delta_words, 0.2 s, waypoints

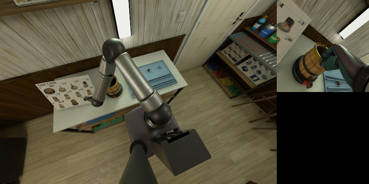R -285 719 387, 4 93 38, -12 -37 92, 0, tips 14 41 124, 20 56 126, 4 52 126, -13 51 122, -27 50 109. Base. Camera 918, 0 90 43, 100 0 0

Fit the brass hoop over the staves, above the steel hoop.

R down 4 tipaway 2 tipright 1t497513495i500487495m500499499r501494497l500500500
